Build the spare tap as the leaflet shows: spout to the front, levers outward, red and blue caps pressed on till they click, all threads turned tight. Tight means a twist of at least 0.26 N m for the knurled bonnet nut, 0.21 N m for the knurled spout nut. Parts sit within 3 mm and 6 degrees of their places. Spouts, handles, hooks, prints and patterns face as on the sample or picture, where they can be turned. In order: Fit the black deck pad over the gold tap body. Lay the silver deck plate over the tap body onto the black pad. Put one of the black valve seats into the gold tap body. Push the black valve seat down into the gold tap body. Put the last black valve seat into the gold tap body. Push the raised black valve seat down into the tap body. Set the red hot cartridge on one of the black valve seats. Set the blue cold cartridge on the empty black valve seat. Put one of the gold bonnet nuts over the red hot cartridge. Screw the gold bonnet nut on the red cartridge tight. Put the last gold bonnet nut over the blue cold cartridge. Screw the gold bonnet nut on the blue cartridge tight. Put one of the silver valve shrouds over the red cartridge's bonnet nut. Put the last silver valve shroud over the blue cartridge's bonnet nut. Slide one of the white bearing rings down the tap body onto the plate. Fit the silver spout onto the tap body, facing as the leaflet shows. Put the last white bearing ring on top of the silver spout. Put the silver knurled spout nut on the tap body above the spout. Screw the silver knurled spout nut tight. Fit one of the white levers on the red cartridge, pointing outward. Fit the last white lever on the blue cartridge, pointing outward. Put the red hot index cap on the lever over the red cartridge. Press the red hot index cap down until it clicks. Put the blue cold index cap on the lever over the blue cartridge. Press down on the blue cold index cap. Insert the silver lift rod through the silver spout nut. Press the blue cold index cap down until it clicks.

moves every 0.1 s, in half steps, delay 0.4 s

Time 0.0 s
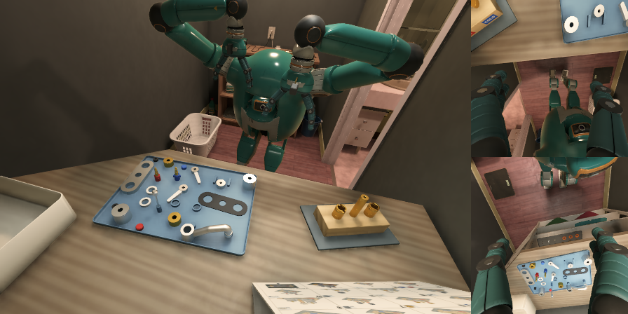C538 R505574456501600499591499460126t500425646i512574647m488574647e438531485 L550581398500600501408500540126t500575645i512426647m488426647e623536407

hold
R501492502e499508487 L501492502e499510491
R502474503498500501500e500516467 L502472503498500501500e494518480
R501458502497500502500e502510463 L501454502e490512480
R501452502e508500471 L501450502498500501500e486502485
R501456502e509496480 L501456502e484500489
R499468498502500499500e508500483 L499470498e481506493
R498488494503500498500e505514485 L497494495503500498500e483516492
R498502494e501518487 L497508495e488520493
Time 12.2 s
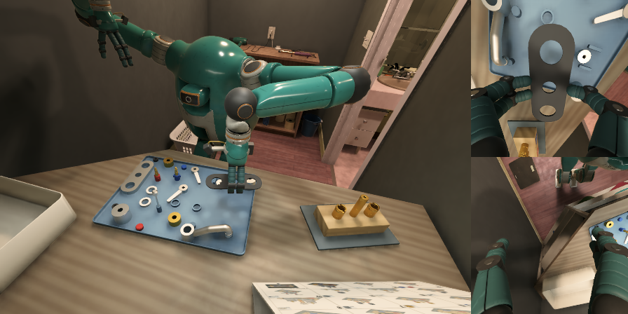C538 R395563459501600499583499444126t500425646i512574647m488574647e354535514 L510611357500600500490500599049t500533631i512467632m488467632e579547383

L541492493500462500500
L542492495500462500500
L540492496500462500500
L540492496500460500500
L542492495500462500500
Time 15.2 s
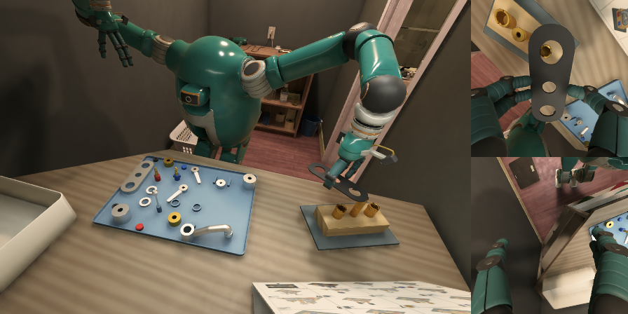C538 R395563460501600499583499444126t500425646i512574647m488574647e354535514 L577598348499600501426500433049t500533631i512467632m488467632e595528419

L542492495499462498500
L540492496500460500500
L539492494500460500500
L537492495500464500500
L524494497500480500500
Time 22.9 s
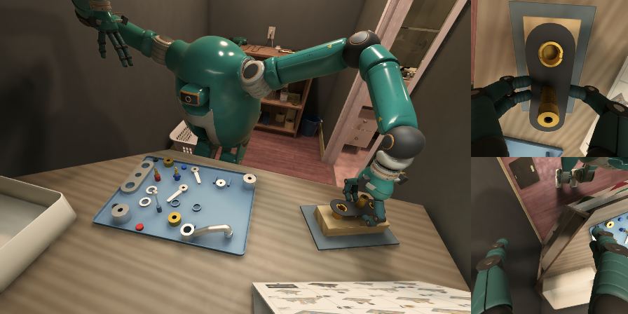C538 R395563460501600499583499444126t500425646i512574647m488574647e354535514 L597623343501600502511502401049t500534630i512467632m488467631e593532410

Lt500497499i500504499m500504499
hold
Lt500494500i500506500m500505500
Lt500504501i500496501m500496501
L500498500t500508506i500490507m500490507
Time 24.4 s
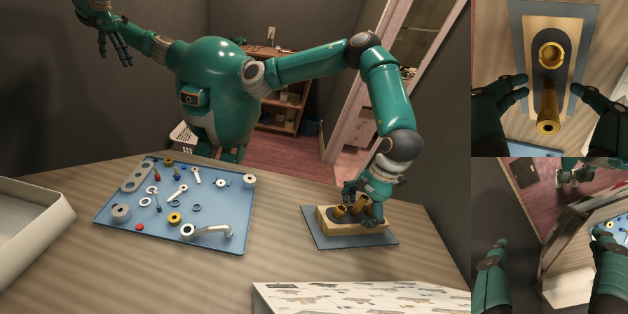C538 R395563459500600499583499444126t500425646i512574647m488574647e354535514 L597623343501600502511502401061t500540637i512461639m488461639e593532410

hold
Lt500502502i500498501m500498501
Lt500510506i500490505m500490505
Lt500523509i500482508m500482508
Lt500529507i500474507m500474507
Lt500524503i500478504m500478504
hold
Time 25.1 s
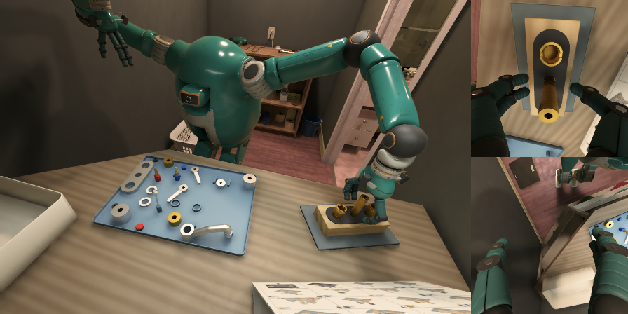C538 R395563460500600499583499444126t500425646i512574647m488574647e354535514 L597620343501600502511502401063t500541638i512461640m488461639e593532410

Lt500505499i500491499m500491499
Lt500502499
Li500497499
L500488500t500493500i500508500m500509500
L500468500t500488500i500512500m500512500e505498511
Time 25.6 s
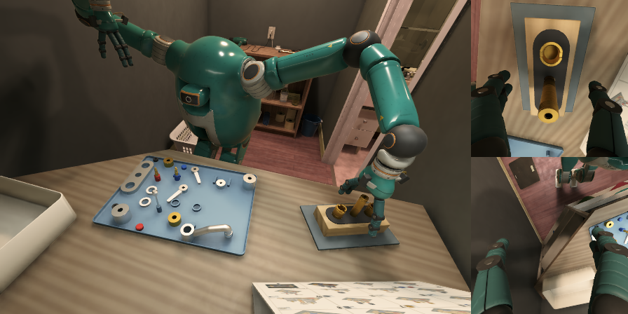C538 R395563460500600499583499444126t500425646i512574647m488574647e354535514 L597620343501600502511502401126t500574646i512430648m488430647e593532410

L500446500t500489500i500511500m500511500
L501426502t500491499i500510499m500511499
L491418504t500494499i500510499m500511499
L468420509500502500500t500495500i500511500m500511500
L441444516500504500500t500494500i500512500m500513500
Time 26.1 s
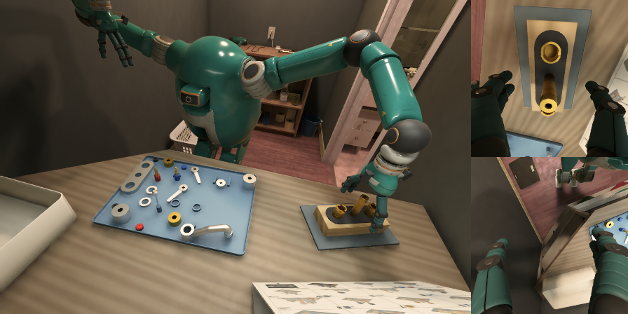C538 R395562459500600499583499444126t500425646i512574647m488574647e354535514 L597616343501600502511502401112t500565646i512436647m488437647e594531412

L417480522501504502500t500493500i500512500m500511500e502490518
L400506526501504502500t500492500i500505500m500505500e502496511
L397512525500504500500t500491500i500505500m500504500e498496504
L396514526500506500500t500491500e497498495
L396512526499506503500t500502500i500502500e497502488
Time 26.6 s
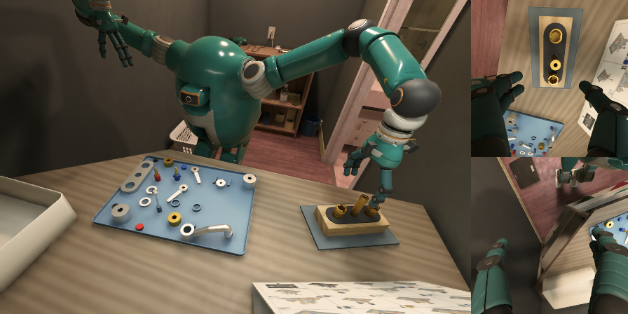C538 R395563460500600499583499444126t500425646i512574647m488574647e354535514 L588598346501600502509502400086t500556646i512452647m488454646e593526418

L397512525499504503500t500498500i500506500m500506500e497506481
L397514528501504502500t500497500i500501500m500501500e495512470
L396512526501504502500m500499500
L396512526499506503500t500500499m500498500
L397512525t500498500
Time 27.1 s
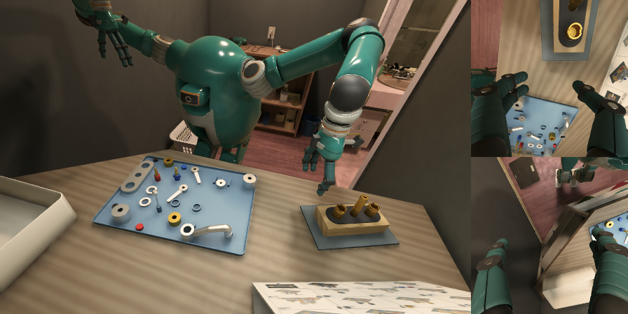C538 R395562460500600499583499444126t500425646i512574647m488574647e354535514 L560600353501600501504501400072t500547646i512458647m488459646e593526418

L399512527500504500500
L399512527500504500500
L396512526501504502500
L396512526501504502500
L396512526499506503500e437576410
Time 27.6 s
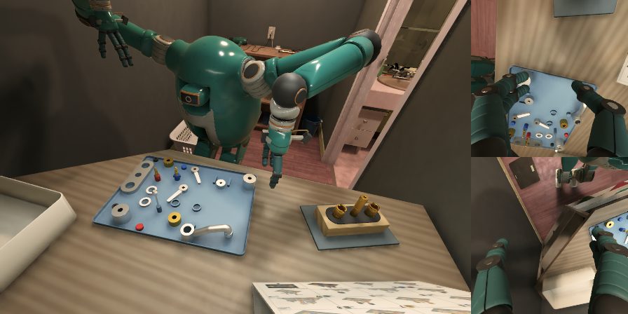C538 R395563460500600499583499444126t500425646i512574647m488574647e354535514 L532604360501600501500501400067t500544645i512460647m488460646e591531407

L396512526e423566417
L397512528500504500500
L397512528500504500500
L397512528500506500500
L397512528
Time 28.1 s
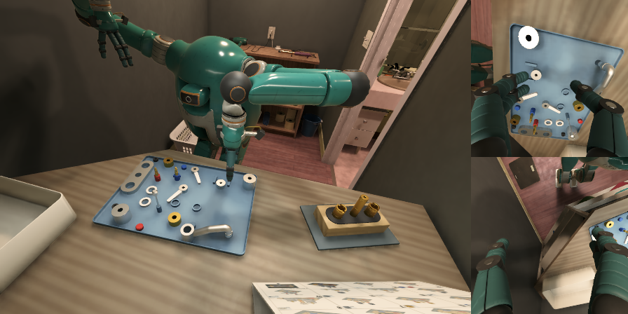C538 R395563459500600499583499444126t500425646i512574647m488574647e354535514 L504607368500600501495501400065t500542646i512460647m488460646e580550383

L397512528501504502500
L397512528499506503500
L397512528498506501500e390514485
L397512528500504500500e394492494
L397510528501504502500e398490501
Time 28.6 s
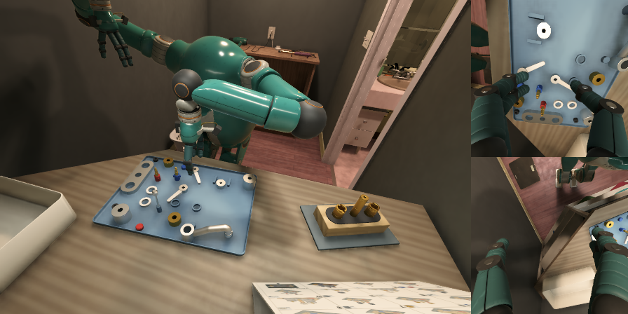C538 R395563459500600499583499444126t500425646i512574647m488574647e354535514 L476610376501600501491501400065t500542646i512460647m488460646e551564365

L399510527499506503500e399500510
L400514526
L410516522498504501500
L429532519498504501500
L454538513499504503500
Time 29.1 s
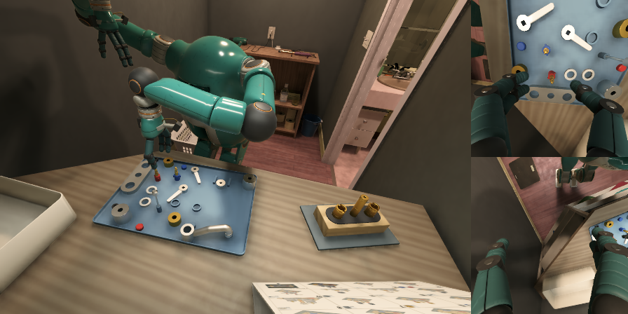C538 R395563460500600499583499444126t500425646i512574647m488574647e354535514 L447613383501600501486501401065t500542646i512460647m488460646e521566362

L480538506
L496528500
L500514500500500500500
hold
hold
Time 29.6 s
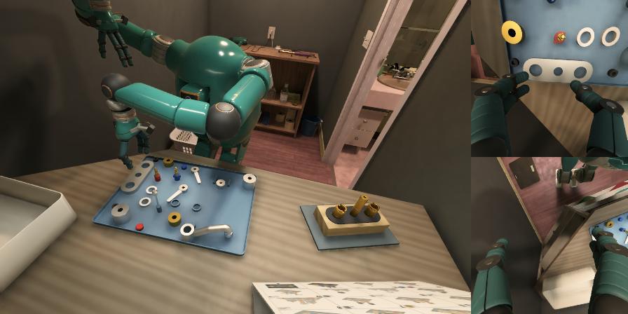C538 R395563460500600499583499444126t500425646i512574647m488574647e354535514 L428620388500600500483500402065t500542646i512460647m488460646e500570366

hold
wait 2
L507508515
L511518528
L510530527
L507540519
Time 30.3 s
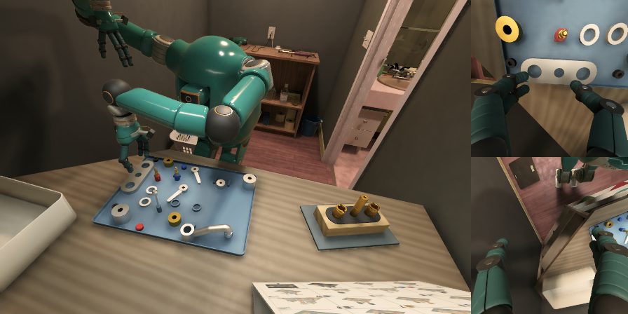C538 R395563460500600499583499444126t500425646i512574647m488574647e354535514 L428623388500600500483500402065t500542646i512460647m488460646e500572367

L504538509
L501528502
L506514498
L515504497
L521500496
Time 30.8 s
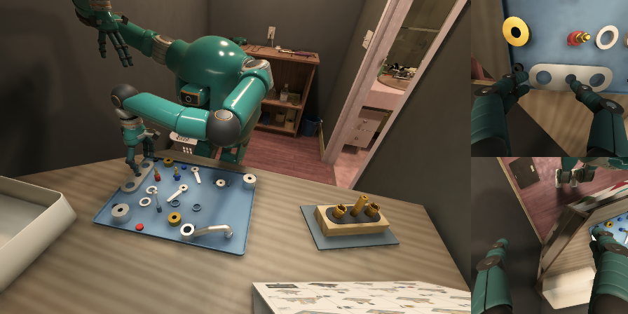C538 R395563460500600499583499444126t500425646i512574647m488574647e354535514 L430629394500600500483500401065t500542646i512460647m488460646e500576367

L525500494
L523500495
L517498496
L508482495
L501466490
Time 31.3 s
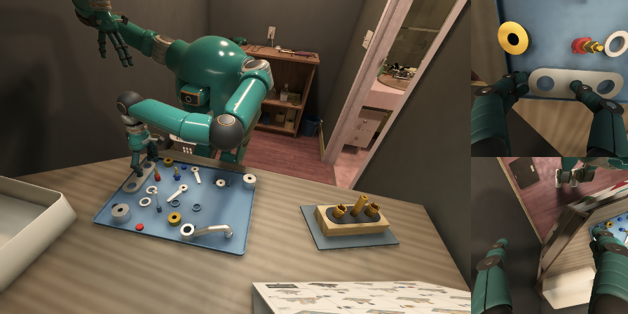C538 R395563460500600499583499444126t500425646i512574647m488574647e354535514 L433633394500600500483500402066t500542646i512460647m488459646e503578366

L493464471
L490470454
L491480456
L493488467
L495492482
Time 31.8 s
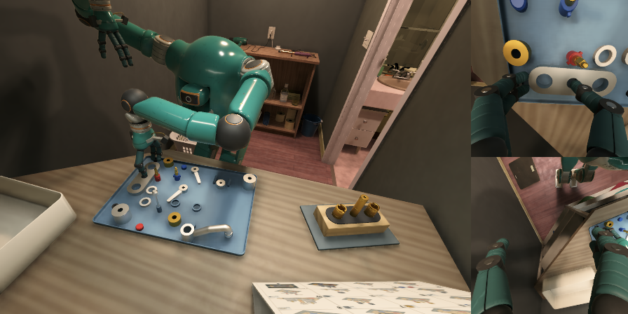C538 R395563460500600499583499444126t500425646i512574647m488574647e354535514 L437629392500600500483500402066t500542646i512460647m488459646e507576365

hold
hold
hold
hold
L498488501
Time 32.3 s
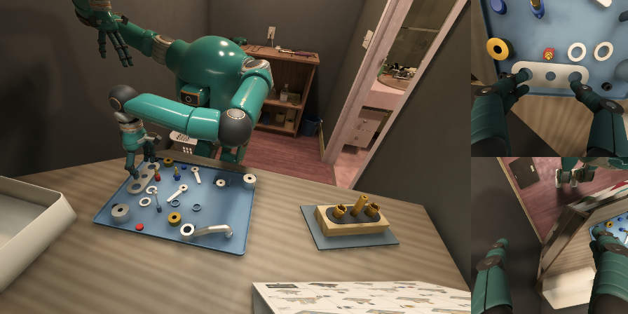C538 R395563459500600499583499444126t500425646i512574647m488574647e354535514 L434624382500600500483500402066t500542646i512460647m488459646e507572364

L498476501500504500500
L501476502500516500500
L501482502500530500500
L501486502500536500500
L500486504500538500500
L502488506500538500500
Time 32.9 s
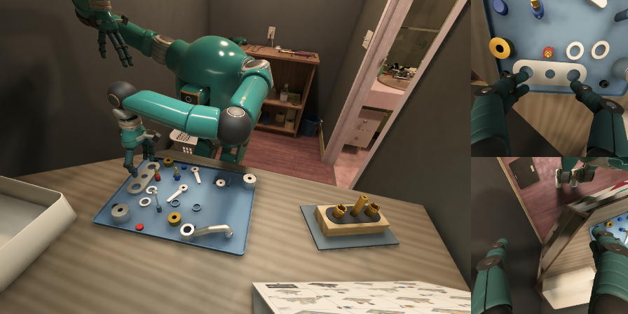C538 R395563459500600499583499444126t500425646i512574647m488574647e354535514 L434622382500600500482500402066t500542646i512460647m488459646e507571364

L501488509499538498500
L502490511499538498500
L500492512500538500500
L501494513500536500500
L501496513500536500500
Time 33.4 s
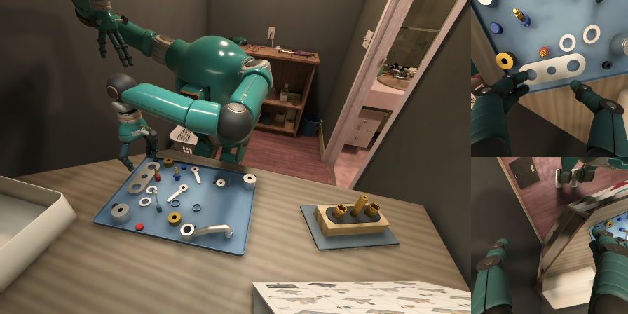C538 R395563460500600499583499444126t500425646i512574647m488574647e354535514 L435617383500600500451500413066t500542646i512460647m488459646e507569364

L501498513500538500500
L503500515500538500500
L503502515500538500500
L501504513500538500500
L500508512500538500500
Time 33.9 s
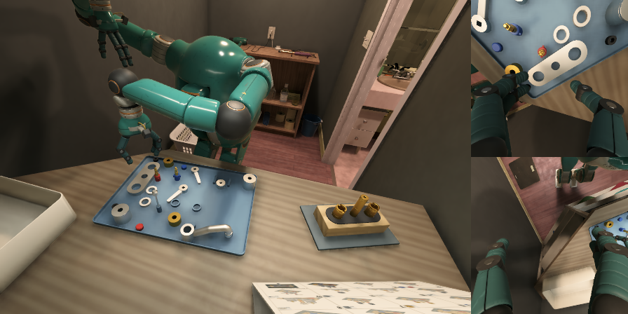C538 R395563460500600499583499444126t500425646i512574647m488574647e354535514 L435615387500600500424500435066t500542646i512460647m488459646e506567364

L502510511500536500500
L503512508500536500500
L502512506500538500500
L502514506500538500500
L500514504499536498500
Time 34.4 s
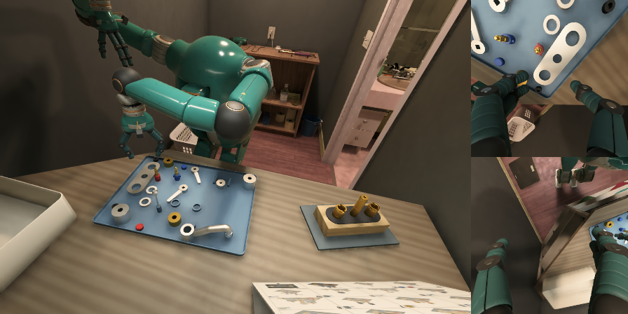C538 R395563460500600499583499444126t500425646i512574647m488574647e354535514 L436616390500600500406500467066t500542646i512460647m488459646e505568365

L501514502499536498500
L500514500500536500500
L500518500500524500500
L500520500500510500500
L500514500
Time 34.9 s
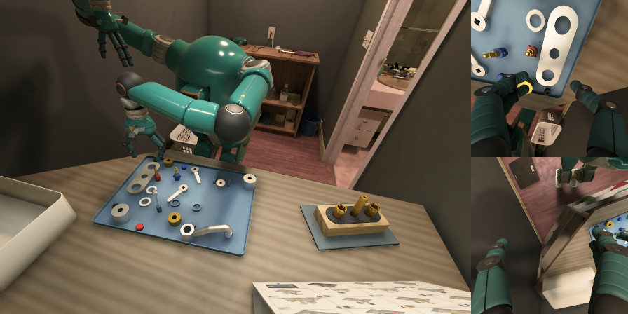C538 R395563460500600499583499444126t500425646i512574647m488574647e354535514 L436620392500600500400500501066t500542646i512460647m488459646e505570365

hold
L500500500500500500500
hold
hold
L502514499
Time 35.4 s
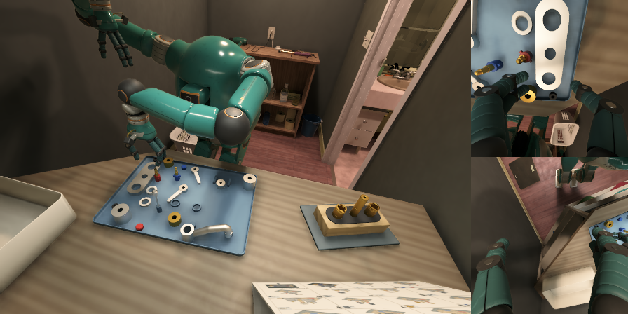C538 R395563459500600499583499444126t500425646i512574647m488574647e354535514 L436624392500600500402500520066t500542646i512460647m488459646e506572365

L501530497
L501538497500502500500
L502538499
L502532499
L500522500
L500512500
hold
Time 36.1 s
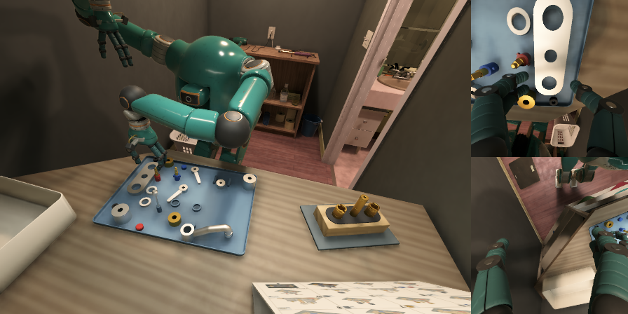C538 R395563459500600499583499444126t500425646i512574647m488574647e354535514 L436629392500600500402500520066t500542646i512460647m488459646e506575365

hold
Lt500496500i500504500m500504500
Lt500495500i500505500m500505500
Lt500495500i500505500m500505500
Lt500495500i500505500m500505500
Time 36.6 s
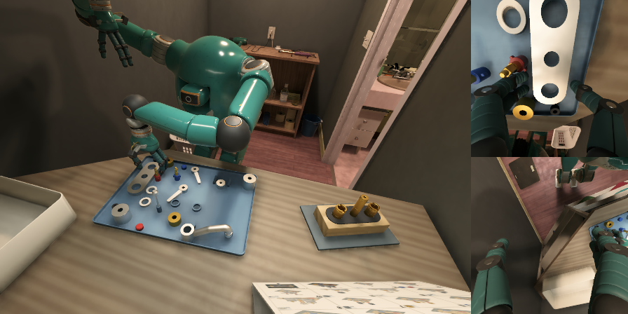C538 R395563460500600499583499444126t500425646i512574647m488574647e354535514 L436634392500600500402500521066t500542646i512460647m488459646e507578365

Lt500495500i500505500m500505500
Lt500495500i500505500m500505500
Lt500498500i500505500m500505500
Lt500496499i500503500m500502500
Lt500490498i500507499m500506499
Lt500484496i500511498m500510498
